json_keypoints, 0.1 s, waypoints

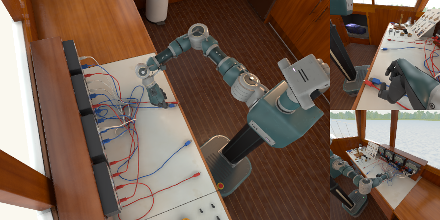R 260 -422 868, -45 28 -85, 48 88 3, 11, tips 18 28 107, 18 66 108, 6 43 74, -10 40 66, -21 39 59. Base. Camera 740 -7 1985, -35 -31 -89, -77 64 8
{"arm": {"points": [314.4, -456.0, 969.1, 252.4, -436.1, 867.1, 267.3, -408.8, 868.1], "thumb": [17.8, 28.3, 106.9], "index": [17.5, 65.7, 107.7], "middle": [6.2, 43.2, 74.1], "ring": [-9.9, 40.1, 65.9], "little": [-21.0, 38.8, 59.3]}, "base": [0.0, 0.0, 0.000]}

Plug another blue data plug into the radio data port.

{"arm": {"points": [313.2, -458.7, 965.8, 251.4, -440.2, 863.3, 266.2, -412.3, 864.3], "thumb": [17.9, 27.8, 107.0], "index": [17.6, 66.0, 107.8], "middle": [6.2, 43.4, 74.5], "ring": [-9.9, 40.0, 65.8], "little": [-21.4, 39.6, 57.8]}, "base": [0.0, -0.3, 0.000]}
